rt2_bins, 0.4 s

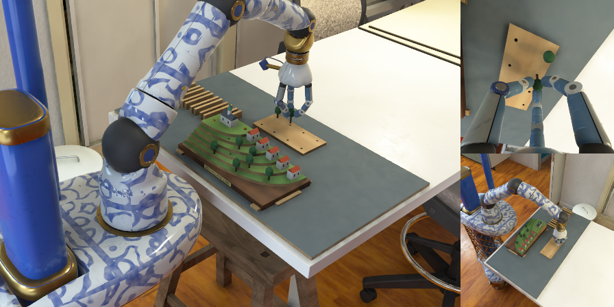R 615 83 62, 1 0 -100, 99 -14 1, 14, tips 0 -14 146, 14 8 146, -13 7 146. Base. Camera -459 -866 864, 56 62 -55, 76 -65 4

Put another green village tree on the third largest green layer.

0 110 125 189 128 128 128 255 128 128 128 127 127 128 128 128 128 128 128 128
